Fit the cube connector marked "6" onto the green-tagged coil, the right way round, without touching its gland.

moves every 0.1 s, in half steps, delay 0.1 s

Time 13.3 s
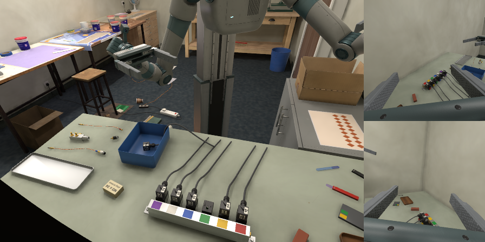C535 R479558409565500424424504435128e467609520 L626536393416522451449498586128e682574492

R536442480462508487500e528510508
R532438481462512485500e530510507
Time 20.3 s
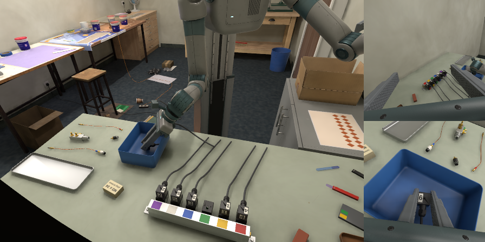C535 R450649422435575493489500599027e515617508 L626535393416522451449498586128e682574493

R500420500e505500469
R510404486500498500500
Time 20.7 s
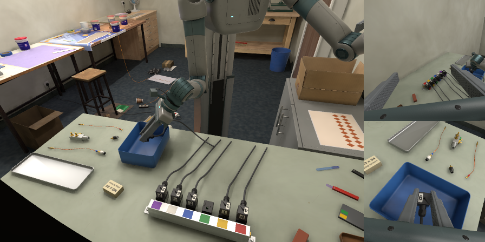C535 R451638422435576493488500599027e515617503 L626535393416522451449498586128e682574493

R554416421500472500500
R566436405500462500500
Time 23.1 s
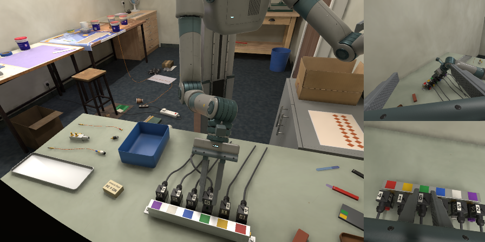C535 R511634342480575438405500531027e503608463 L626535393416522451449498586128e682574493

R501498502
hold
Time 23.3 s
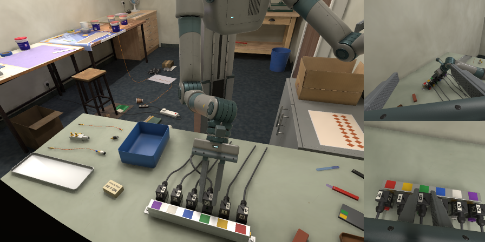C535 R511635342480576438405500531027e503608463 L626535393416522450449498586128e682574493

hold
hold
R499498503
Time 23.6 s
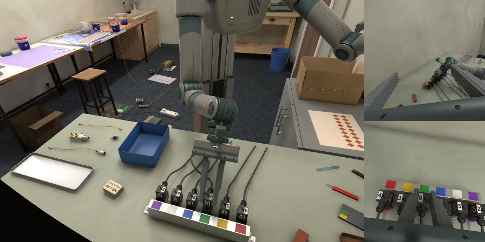C535 R511634342480576438405500531027e503608463 L626535393416522451449498586128e682574493

R499502503500498500500
R499506503
R499510503
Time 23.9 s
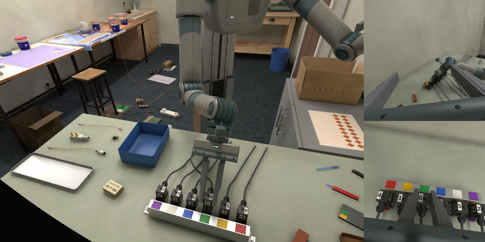C535 R511635342480576438405500531027e503608463 L626535393416522451449498586128e682574493

R499512503
R499512503
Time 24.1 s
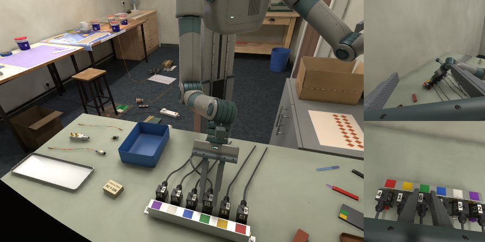C535 R511636342480576438405500530027e503609463 L626535393416522451449498586128e682574493

R499512503
R499512503
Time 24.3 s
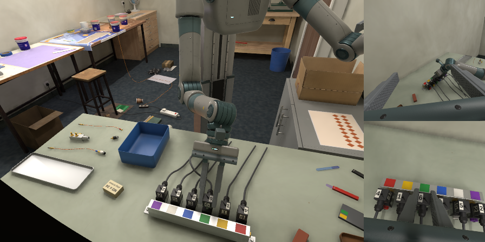C535 R511637342480576438405500530027e503609464 L626535393416522451449498586128e682574493

R501512502
R501512502
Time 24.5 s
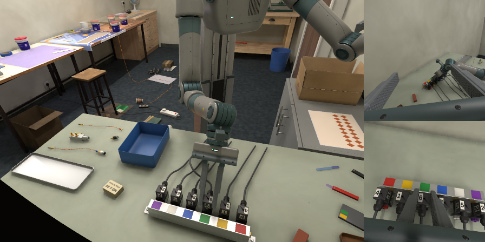C535 R511638342480576438405500530027e502609464 L626535393416522451449498586128e682574493

R499516503 L499498503
R499520503
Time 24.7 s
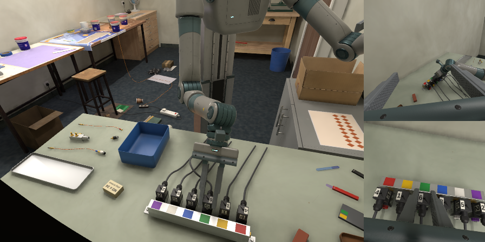C535 R511638342480575437405500530027e502609464 L626535394416522450449499586128e682574493

R499522503
R499524503504498499500
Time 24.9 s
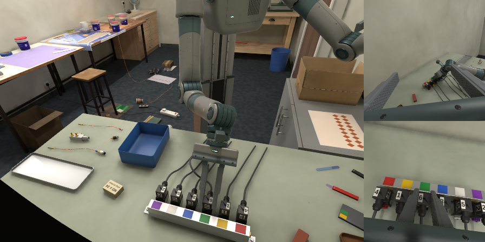C535 R511639342480575437405500530027e502609464 L626535394416522450449499586128e682574493

R499528503
R499532503
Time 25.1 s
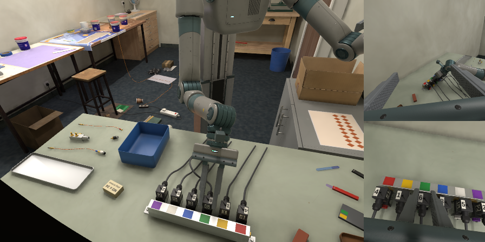C535 R511639342480575437405500530027e502609464 L627535394416522450449499586128e682574493

R499536503
R499540503506500498500
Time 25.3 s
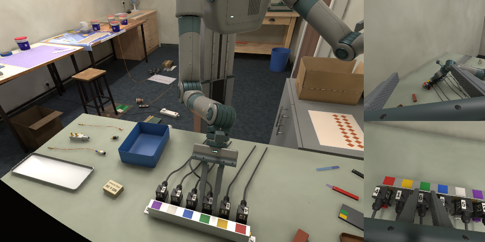C535 R511640342480575437405500530027e502609464 L627535394416522450449499586128e682574493

R499538503
R498502501502500499500
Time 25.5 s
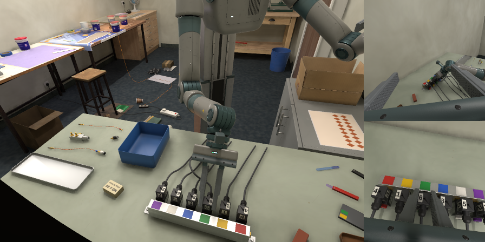C535 R511640342480575437405500530027e502609464 L627535394416522450449499586128e682574493

hold
hold
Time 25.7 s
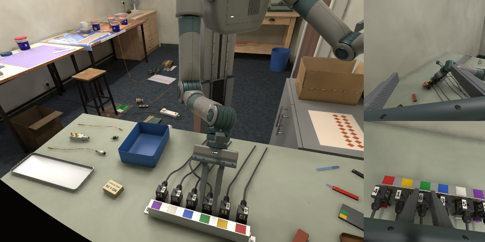C535 R511641342480575437405500530027e502609464 L627535394416522450449498586128e682574493

hold
hold
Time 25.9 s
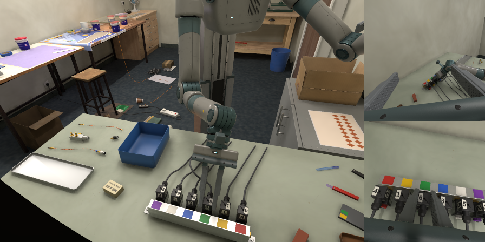C535 R511641342480575437405500530027e502609464 L626536393416522451449498586128e682574492

hold
R501496502
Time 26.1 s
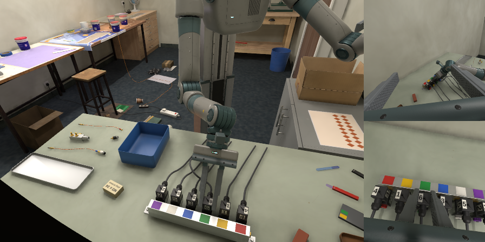C535 R511641342480575437405500530027e501609464 L626535394416522450449499586128e682574493

R501492502 L498500501
R501490502
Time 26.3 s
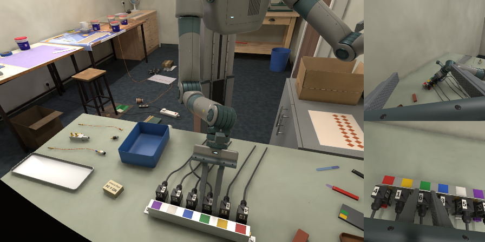C535 R511641342480575437405500530027e501609464 L626535393416522450449498586128e682574493

hold
R499490503497500499500
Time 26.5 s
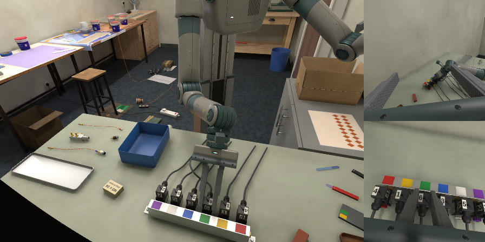C535 R511641342480576438405500530027e501609464 L626536393416522451449498586128e682574493

hold
hold
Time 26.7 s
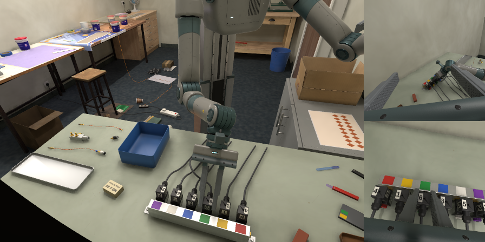C535 R511641342480576437405500530027e501609464 L626536393416522451449498586128e682574493

hold
R499496504500500500500
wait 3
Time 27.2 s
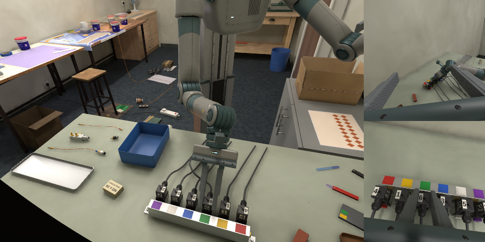C535 R511640342481575437405500530027e501609465 L626535393416522451449498586128e682574493

R501496504500500500512
hold
hold
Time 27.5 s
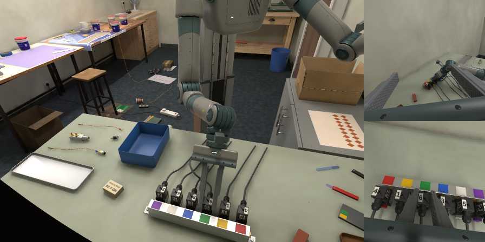C535 R511640342481575437405500530039e501609465 L626536393416522451449498586128e682574493

R499502503
R499494503
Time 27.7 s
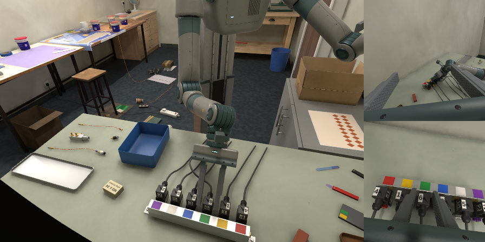C535 R511640342481575437405500530039e501609464 L626535393416522451449499586128e682574493

R498476501
R499454503498500501500
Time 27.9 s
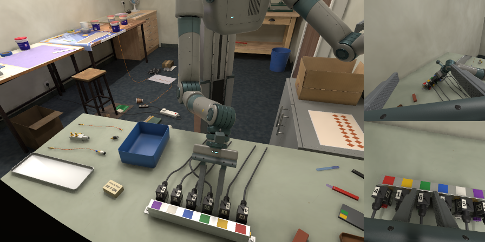C535 R511640342481575437405500530039e501609464 L626536393416522451449498586128e682574493

R500432506
R502414512496500501540e506494486
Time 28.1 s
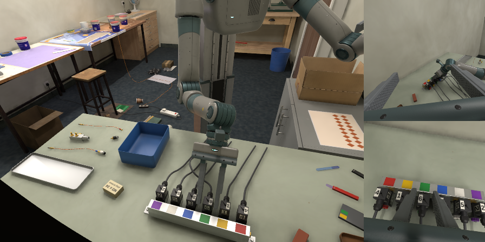C535 R511637342480575437405500530039e501609464 L626536393416522451449498586128e682574493

R506394519490500503540e508498493
R510386530483500506540e508504506
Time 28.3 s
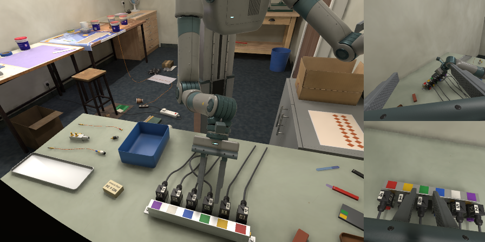C535 R511630343480575436405500530041e501608463 L626536393416522451449498586128e682574493

R511390541479500507540e504508520
R513406548479500507540e504510526
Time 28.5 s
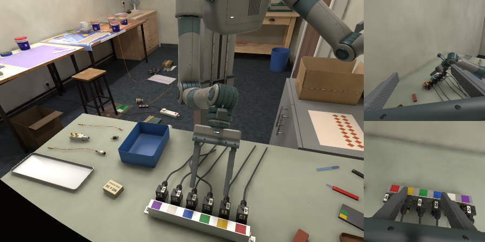C535 R512621345479572433405500530081e501609463 L626536393416522451449498586128e682574493

R513426548483500506517e506510525
R512448542489500504500
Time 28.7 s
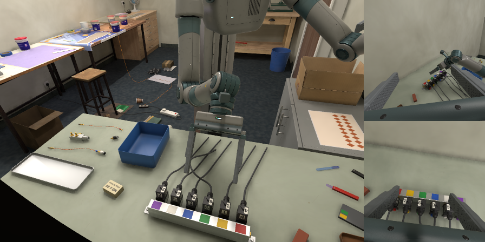C535 R513612349478567429404500530121e501610466 L626535393416522451449498586128e682574493

R506470525
hold
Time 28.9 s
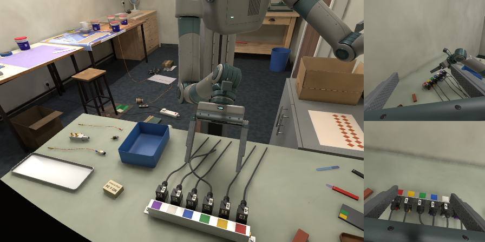C535 R514607352477564426404500530128e501611468 L626535394416522451449498586128e682574493

hold
hold
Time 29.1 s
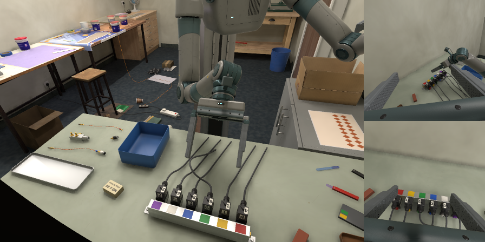C535 R514606354477563426404500530128e502611469 L626536393416522451449498586128e682574493

hold
hold
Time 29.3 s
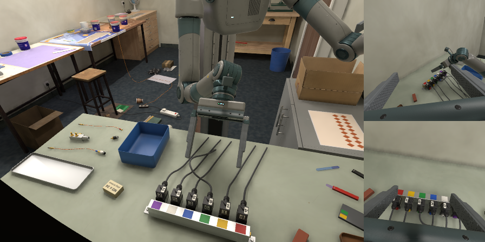C535 R514606354477563426404500530128e502611469 L626536393416522451449498586128e682574493

hold
hold
R501498504
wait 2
